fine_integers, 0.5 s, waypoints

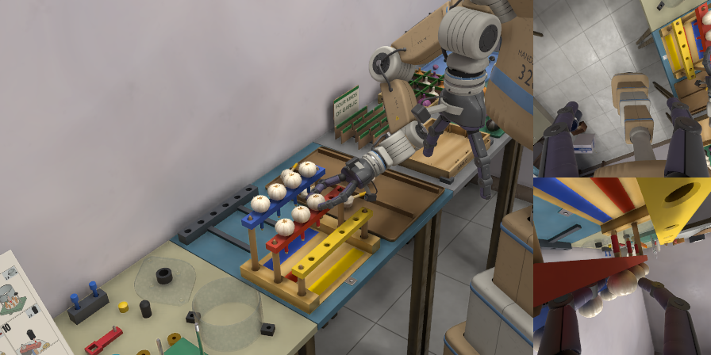R 477 -273 166, 96 6 -28, 1 97 25, 47, tips 0 -32 146, 0 31 147. L 399 92 429, 0 0 -100, 0 -100 0, 126, tips 0 75 146, 0 -74 147. Base. Camera 989 771 994, -29 -79 -54, -91 40 -8
47720,-27302,16636,1772,18514,2263,4727,0,-3239,14602,0,3149,14700,39925,9203,42938,-31397,7,30,12610,0,7455,14602,0,-7402,14656,0,0,0

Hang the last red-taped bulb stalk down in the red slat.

46406,-27573,17454,1723,18521,2194,5175,0,-3484,14601,0,3393,14698,39915,9202,42949,-31399,7,33,12610,0,7455,14602,0,-7402,14656,-15,-5,-3
